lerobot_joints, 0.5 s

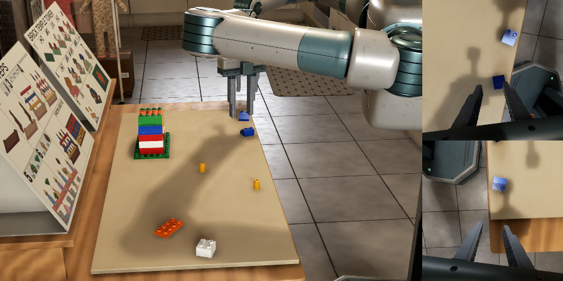R joints 96 70 -99 128 90 -86 -34, 456 -368 82, 0 0 -100, 100 3 0, 43. L joints 97 -3 -98 101 -85 81 44, 453 -151 84, 0 1 -100, -86 -50 -1, 43. Torso joints 635. Base. Camera 289 1445 711, 14 -90 -41, -99 -15 -2
{"right_j1.pos": 96.4, "right_j2.pos": 70.3, "right_j3.pos": -99.0, "right_j4.pos": 128.0, "right_j5.pos": 89.7, "right_j6.pos": -86.2, "right_j7.pos": -33.9, "right_grip.pos": 34, "left_j1.pos": 96.9, "left_j2.pos": -3.5, "left_j3.pos": -98.0, "left_j4.pos": 100.8, "left_j5.pos": -85.1, "left_j6.pos": 80.8, "left_j7.pos": 43.7, "left_grip.pos": 34, "t1.pos": 635.0, "forward.pos": 0.0, "left.pos": 0.0, "turn_left.pos": 0.0}

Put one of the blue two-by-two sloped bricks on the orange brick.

{"right_j1.pos": 96.4, "right_j2.pos": 70.3, "right_j3.pos": -99.0, "right_j4.pos": 128.0, "right_j5.pos": 89.6, "right_j6.pos": -86.2, "right_j7.pos": -33.9, "right_grip.pos": 34, "left_j1.pos": 95.1, "left_j2.pos": -4.4, "left_j3.pos": -99.6, "left_j4.pos": 102.4, "left_j5.pos": -87.3, "left_j6.pos": 79.1, "left_j7.pos": 47.7, "left_grip.pos": 34, "t1.pos": 635.0, "forward.pos": 0.0, "left.pos": 0.0, "turn_left.pos": 0.0}
